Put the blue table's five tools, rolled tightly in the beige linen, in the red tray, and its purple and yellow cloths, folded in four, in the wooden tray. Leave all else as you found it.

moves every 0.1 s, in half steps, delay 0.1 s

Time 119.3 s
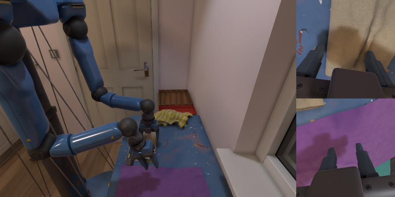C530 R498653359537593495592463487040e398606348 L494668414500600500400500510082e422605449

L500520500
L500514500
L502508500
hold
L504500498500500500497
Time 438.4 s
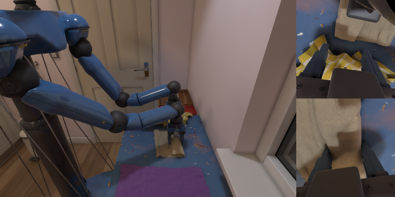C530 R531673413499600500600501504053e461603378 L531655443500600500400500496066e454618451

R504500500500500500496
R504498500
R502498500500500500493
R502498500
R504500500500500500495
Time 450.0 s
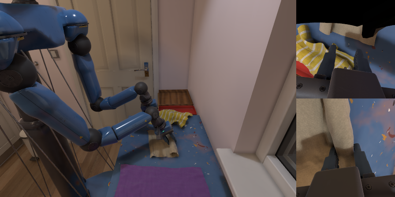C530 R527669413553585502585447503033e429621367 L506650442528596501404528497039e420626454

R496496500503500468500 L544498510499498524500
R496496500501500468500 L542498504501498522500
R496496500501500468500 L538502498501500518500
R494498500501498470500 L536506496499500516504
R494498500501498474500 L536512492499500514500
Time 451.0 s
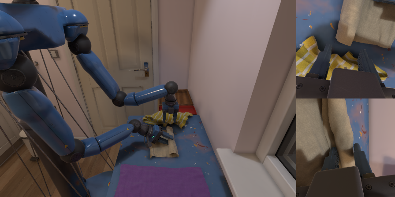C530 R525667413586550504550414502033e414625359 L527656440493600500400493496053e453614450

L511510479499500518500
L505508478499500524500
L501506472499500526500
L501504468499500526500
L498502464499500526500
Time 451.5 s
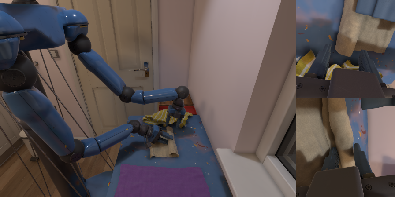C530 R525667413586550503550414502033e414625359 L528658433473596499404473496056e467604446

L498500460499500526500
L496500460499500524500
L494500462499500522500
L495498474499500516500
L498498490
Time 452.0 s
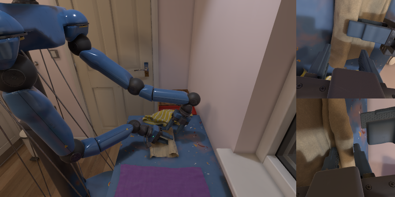C530 R525667413586550504550414502033e414625359 L527658423452587499413452497056e481587440

hold
hold
hold
hold
R502500500500500500510 L503500514500500492500
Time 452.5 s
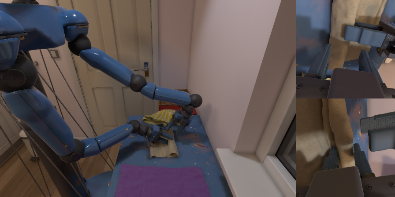C530 R525667413586550504550413502033e414625359 L527658422451587498413450497056e481586440

R502498500 L503498528501500482500
R504496500500500500515 L499498534501500478500
R504494500500500502500 L500498542501500474500
R502504500498500508500 L502496552501500470500
R506504500499500516500 L502494556501500466500
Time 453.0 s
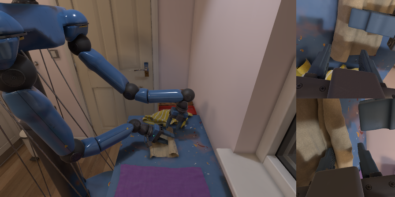C530 R526666413586551504551414502047e415625360 L528657433472596499404472496056e466605447

R508506500499500526500 L502494556503500466500
R508508500497500532500 L502494542503500476500
R508508500498500536500 L501496518502500490500
R508510500500500538500 L502500502500500498500
R508510500500500538500 L502502498
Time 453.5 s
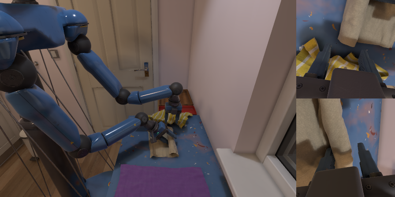C530 R528667413567574503574433503047e424623364 L528656441490599499401490496056e456612451

R508510500498500536500
R506512500498500536500
R506512500498500536500
R506512500498500536500
R504512500498500536500
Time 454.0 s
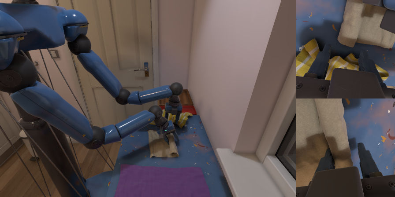C530 R529670413534594501594466504047e439616371 L528656441490599499401490496056e456612451

R504512500500500536500
R504512500499502534500
R502510500497500530500
R500508498499500522500
R500506500501500514497
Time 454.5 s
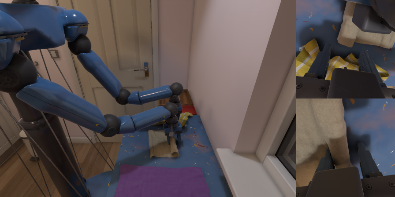C530 R530672413508600500600492504048e455605376 L528656441490599499401490496056e456612451

hold
R498502498
R496502498
R494502500
R496502500498500500497
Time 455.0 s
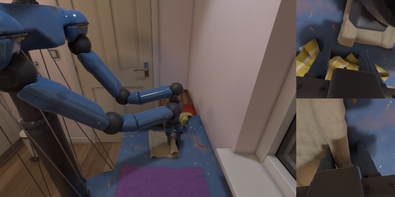C530 R529673413505600501600495504045e456604376 L528656441490599499401490496056e456612451

R496502500
R496502500500500498497
R494502500
R496502500500500500497
R496502500
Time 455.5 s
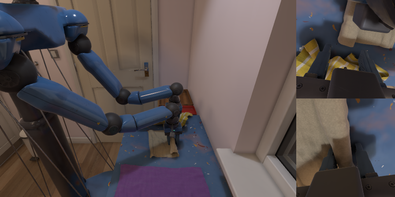C530 R528673413505600500600495504035e455605376 L528656441490599499401490496056e456612451

R498502500500500500497
hold
R500502500500500498497
hold
R500502500500500498497
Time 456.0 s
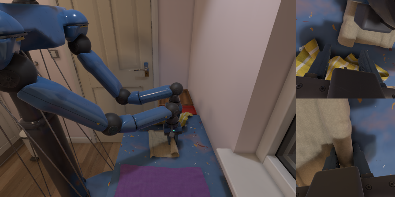C530 R527673413505600500600495505030e455605376 L528656441490599499401490496056e456612451

hold
R502502500500500500497
hold
hold
R498502500500500496500
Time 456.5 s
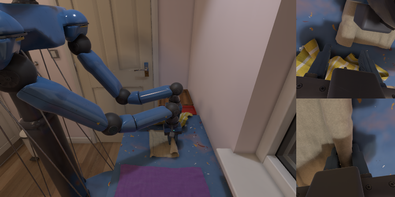C530 R527673413504600500600496505026e455605376 L528656441490599499401490496056e456612451

R496502500
hold
R498502500500500498500
R500502500500500490500
R500500500501500484500
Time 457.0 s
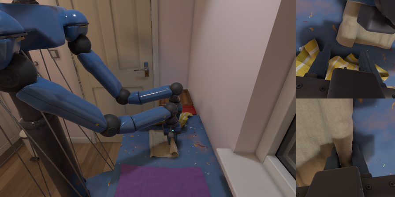C530 R527672413509600500599491505026e452607375 L528656441490599499401490496056e456612451

R498498500501500478500
R498498500501502474500
R498496498501502470500
R498496500501500468500
R498496500501500468497
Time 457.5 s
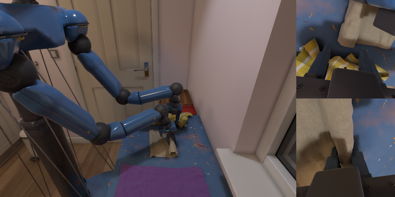C530 R527671413533594501594467504026e439616371 L528656441490599499401490496056e456612451

R498496500503500468496
R498496500503500466508
R496496500501500466500
R496498500501500466500
R498498500503500468500
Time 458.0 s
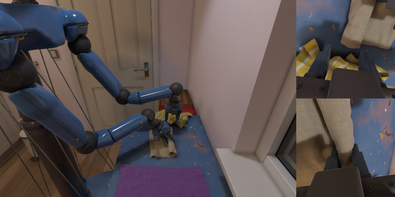C530 R526669413560580502580440503026e426622365 L528656441490599499401490496056e456612451

R496498498503500468500
R496498498501500468500 L502502498
R496498500501500468500 L505506488500500510500
R496500500501500470500 L507508474499500518503
R498500500501498474500 L510510460499500522500
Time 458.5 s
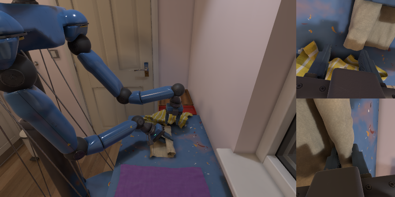C530 R525668413581559502559419502026e416625360 L529657438483598499402483496056e460609449

R498500500501498478500 L508510452499500524500
R498502500 L502504452499500526500
R500502500500500496500 L494500456499500528500
R500502500 L490498460497500528500
L490498462497500526500
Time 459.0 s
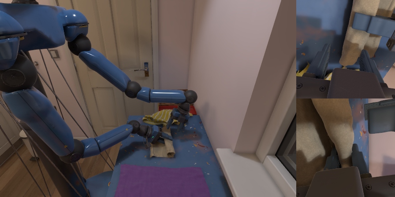C530 R524668413586550503550414502026e414625359 L528659425456590498411456497059e476594443

L493498472499500518500
L495498488500500508500
hold
hold
hold
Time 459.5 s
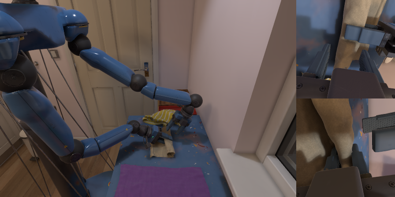C530 R524668413586550503550414502026e414625359 L527658422450587498413450497059e481586440

hold
hold
L502502502
hold
hold
hold
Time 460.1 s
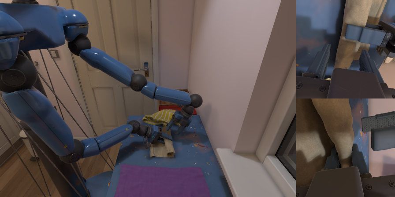C530 R524668413586550503550414502026e414625359 L527658422450587498413450497059e482585440

L492506496
L484510495
L480514497
L482514499
L486516499
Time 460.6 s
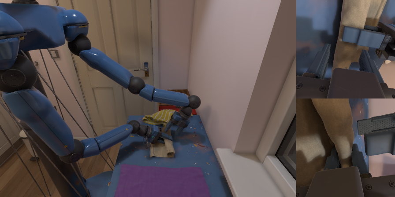C530 R524668413586550503550414502026e414625359 L524661422450587498413450497059e477592440

L488518499
L490520498
L490520498
L492518500
L494514500500500500497
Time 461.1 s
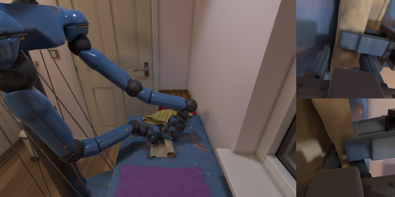C530 R524668413586550503550414502026e414625359 L521666421450587498413450497059e475595440

L496510500500500500496
L496508500
L498504500500500500497
L500502500
L500502500500500500497
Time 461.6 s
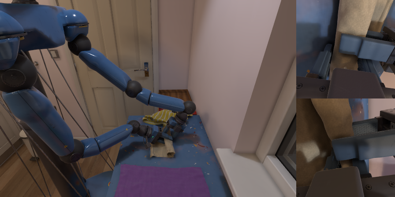C530 R524668413586550503550414502026e414625359 L520668421450587498413450497053e474595440

hold
L500500500500500500497
hold
L500500502500500500497
hold
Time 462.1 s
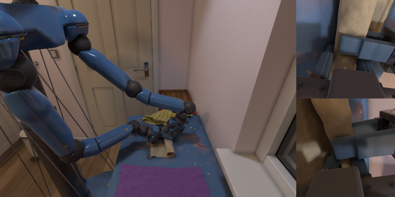C530 R524668413586550503550414502026e414625359 L519668421450587498413450497044e474595440

L500500500500500500497
hold
L502500500
hold
hold
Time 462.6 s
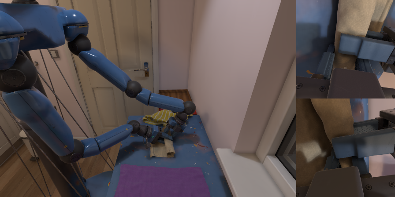C530 R524668413586550503550414502026e414625359 L519668421450587498413450497042e474595440

hold
R502498500500500500510 L502500500500500500497
R504494500500500500515 L502500500500500500496
R506490500 L500498500500500500508
R504490500500500500517 L500498500500500500497
R502492500
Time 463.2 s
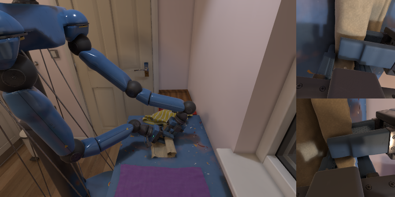C530 R525666413587550503550413502048e415625359 L520668421450587498413450497039e474595440

R502496500500500502508
R504494500 L500500500500500500496
R500496500
R492494500 L498500500
R490496500
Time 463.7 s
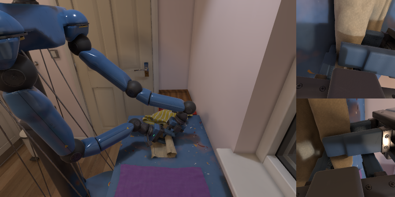C530 R525665413586551503551414502056e414625359 L520668421450587498413450497035e474595440

L498498500500500500503
hold
L500500500
hold
hold
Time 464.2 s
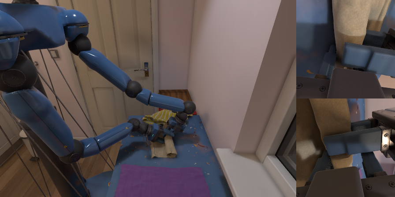C530 R524664413586551503551414502056e414625359 L520668421450587498413450497038e474595440

R492498498 L498500500500500498497
R482498497 L498502500500500496500
R468498495 L500502498500500494500
R458496494 L500502498500500492496
R456494492500502502500 L498504500502500492500
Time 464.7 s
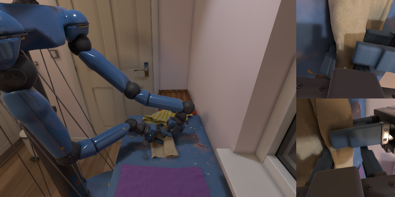C530 R518664412586551504551414502056e409626355 L520669421454589498411454497034e471599441

R457494488 L500504500502500490500
R467492477500500508500 L500504500499500484500
R477486467499500514500 L500506500501500476500
R480478457499500516500 L500508500501500474500
R482476449501500516500 L500508500501500474500
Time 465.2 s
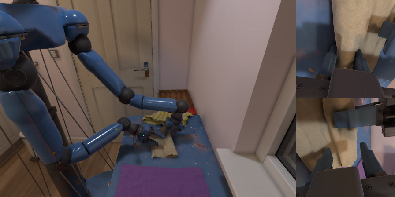C530 R509660403580560503560420502056e403627349 L520671421473596499404473497034e460609442

R486476447501500516500 L500506500501500476500
R490476450499500518500 L502506500501500478500
R496480456497500522500 L502506500501500480500
R504482462499500524500 L502506500501500482500
R513484465499502526500 L502504500499500482500
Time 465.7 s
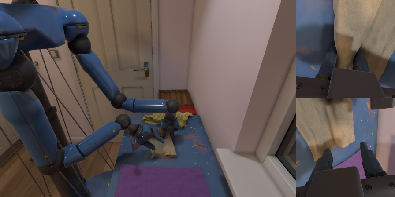C530 R507654390566575503575434503056e401627348 L520672421493600500400493496034e449616444

R519486467497502528500 L502504500499500482500
R525486469499500526500 L500506500501500488500
R527488473499500524500
R519494483499500516500 L502506502
hold
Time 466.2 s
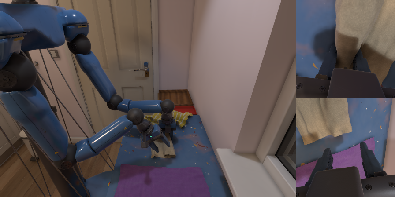C530 R513651384550586502586450503056e413626353 L520672421500600500400500497034e444618445

hold
hold
hold
L500504500500500500497
L498502500500500500496
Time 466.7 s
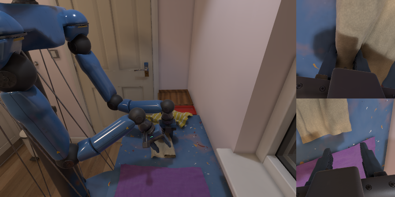C530 R513651384550587502587450503056e414626353 L520672421500600500400500497034e444618445

L496502500500500498508
L496502500500500496500
L496500502500500496500
L496500502500500496497
L496500500500500496500
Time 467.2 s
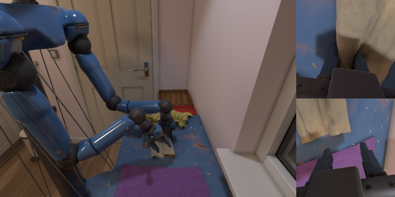C530 R513651384550587502586450503056e414626353 L519672421504600500400504497032e441619446

hold
hold
hold
L500502500502500500497
hold
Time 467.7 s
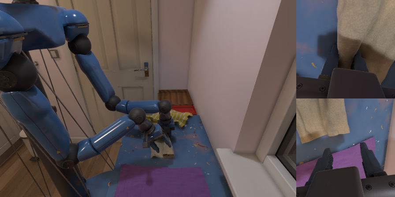C530 R513651384550587502586450503056e414626353 L519672421505600500400505497027e440620446

hold
R498502500500500508500 L500498500500500490500
R498502500499500514500 L500498500499500480500
R498502502499500516500 L498498500501500474497
R496502502499500518500 L498496500501500472500
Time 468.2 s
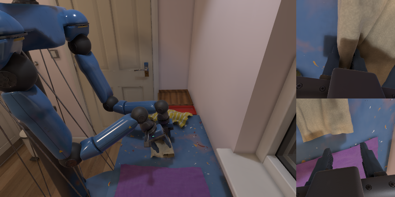C530 R512652384542591502590458503056e418625355 L519672421518598501402518497024e434622447

R498504502499500518500 L496496500501500472497
R500504502501500516503 L492496500501500470500
R500504502501500516500 L488494501501500468500
R500504502499500516500 L486494499501500468500
R500504506499500516500 L484496499503500468500
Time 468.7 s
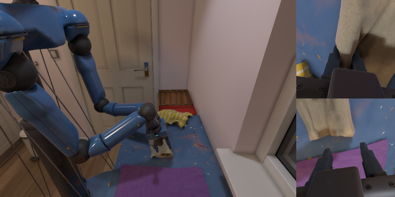C530 R512653384527596501596473504059e426623357 L517670421545589501411545497023e417626452

R500504506499500518500 L484496501503500468500
R500504504499500518500 L484494501501500470500
R502504506501500516500 L482494499501500470500
R502506506501500516500 L482496499501500468500
R502506506499500516500 L484496499501500468500
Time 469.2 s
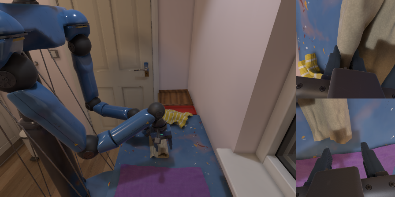C530 R513655386511599501599489504059e434620360 L512669421570571503429570497023e402626460

R502504508499500516500 L486496501501500470500
R502504510499500518500 L488496501501500474500
R505506514499500520500 L492498500501500476500
R507506522499500522500 L494498498501500478500
R511506532499500524500 L496498498499500486500
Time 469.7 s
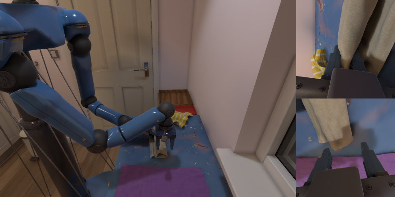C530 R514657391490599499599510504059e445615364 L509668421586551503449586498023e395625465

R512506540499500524500
R508506546501500524500
R504506546501500524500
R500504546499500524500
R496502546499500526500
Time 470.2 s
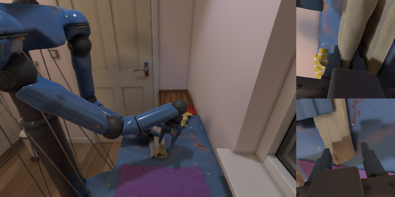C530 R516658402468595499595532504059e460602372 L509668421587550503450587498023e395625466

R494502544499500524500
R494502538499500520500
R491500532501500518500
R493498518500500510500
hold
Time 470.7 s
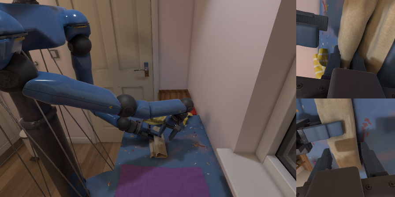C530 R514658412452588498588548504059e473583381 L509668421587550503450587498022e395625466

hold
hold
hold
hold
hold
